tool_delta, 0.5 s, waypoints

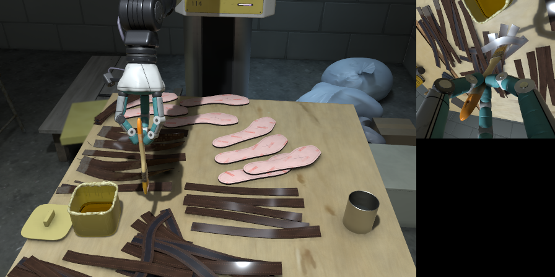R -137 468 679, -3 90 -43, 87 23 43, 6, tips 0 -12 146, 8 4 143, -11 6 146. Camera 704, 0 57 82, 100 0 0

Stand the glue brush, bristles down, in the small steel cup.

R438609496498497492494t500506497i498499499m505494496
